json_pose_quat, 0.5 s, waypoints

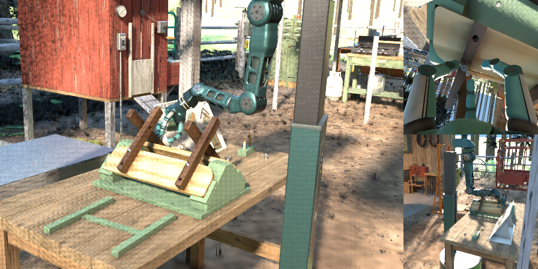R 463 40 151, 17 69 -70, -93 36 13, 47, tips 0 -32 152, 28 16 152, -27 16 152. Base. Camera -315 1779 641, 32 -91 -25, -94 -34 4
{"arm": {"position": [0.463, 0.040, 0.151], "rotation": [0.283, -0.501, 0.774, 0.264], "gripper": 0.047, "thumb": [0.000, -0.032, 0.152], "index": [0.028, 0.016, 0.152], "middle": [-0.027, 0.016, 0.152]}, "base": [0.000, 0.000, 0.000]}

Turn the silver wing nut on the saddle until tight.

{"arm": {"position": [0.437, 0.036, 0.166], "rotation": [0.282, -0.500, 0.775, 0.264], "thumb": [0.000, -0.032, 0.153], "index": [0.028, 0.015, 0.152]}}
